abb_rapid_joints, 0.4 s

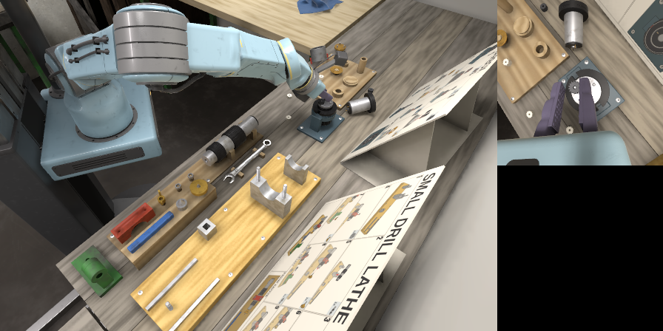R joints 65 60 65 113 65 -32 84, 634 -172 100, 72 3 -70, 4 -100 0, 21. Torso joints 493. Base. Camera 254 -739 636, 17 60 -78, 95 -30 -2
MoveAbsJ [64.7,60.0,65.0,112.9,65.2,-32.5,84.0], vmax, fine, tool0;
g_MoveTo 20.7;
Set_torso [493.2];
Set_base [0.0,0.0,0.0];

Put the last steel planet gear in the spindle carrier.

MoveAbsJ [64.1,58.0,64.4,112.1,67.6,-30.7,82.3], vmax, fine, tool0;
Set_base [-0.1,0.0,0.0];
